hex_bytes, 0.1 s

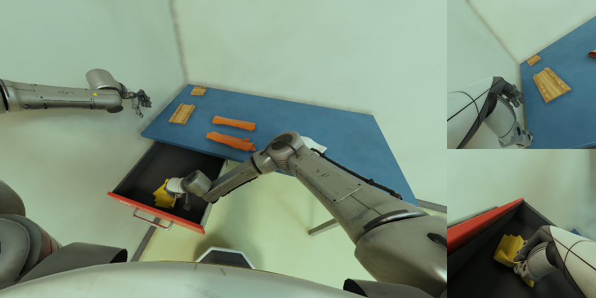R -232 704 290, -14 99 4, -94 -15 30, 0, tips 17 42 134, 25 58 136, 7 58 135, -12 57 131. L -398 455 635, 1 100 7, -10 7 -99, 59, tips 12 -13 134, 25 -88 135, 7 -88 135, -12 -89 131. Base. Head 6 50. Camera 739, 0 77 64, 100 0 0

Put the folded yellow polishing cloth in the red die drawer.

8027F6802800800800F708017E88087F781880C7FE8188028008157FF8008008008008008006EC800800800800800800800800800800800800800800800800800
